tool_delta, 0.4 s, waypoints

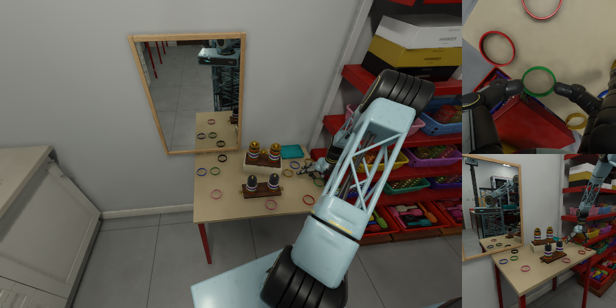R 501 915 694, -1 100 1, -77 -1 64, 47, tips 0 -37 160, 30 118 162, 0 34 161, -30 115 165. Base. Camera 955, 0 71 71, 100 0 0

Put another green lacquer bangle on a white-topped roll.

R550525430500500500485t500504498i500493505m500491497r500496503
